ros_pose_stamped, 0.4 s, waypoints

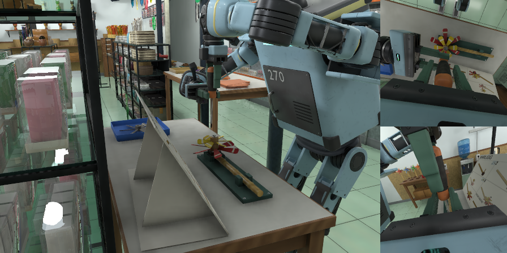R 383 -7 232, 2 100 0, 100 -2 1, 27. L 379 -7 272, 2 0 -100, 2 100 0, 48. Base. Camera 800 932 432, -32 -90 -29, -94 34 -2
right_pose: {position: {x: 0.3828, y: -0.0070, z: 0.2320}, orientation: {x: -0.503, y: -0.496, z: -0.507, w: 0.494}}
right_gripper: {position: 0.0265}
left_pose: {position: {x: 0.3789, y: -0.0069, z: 0.2715}, orientation: {x: 0.010, y: 1.000, z: 0.002, w: 0.009}}
left_gripper: {position: 0.0480}
base: {forward: 0.0000, left: 0.0000, turn_left: 0.000}

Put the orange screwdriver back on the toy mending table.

right_pose: {position: {x: 0.3829, y: -0.0071, z: 0.2324}, orientation: {x: -0.503, y: -0.496, z: -0.507, w: 0.494}}
right_gripper: {position: 0.0006}
left_pose: {position: {x: 0.3795, y: 0.0024, z: 0.3383}, orientation: {x: 0.011, y: 1.000, z: 0.002, w: 0.009}}
base: {forward: -0.0001, left: -0.0002, turn_left: 0.000}
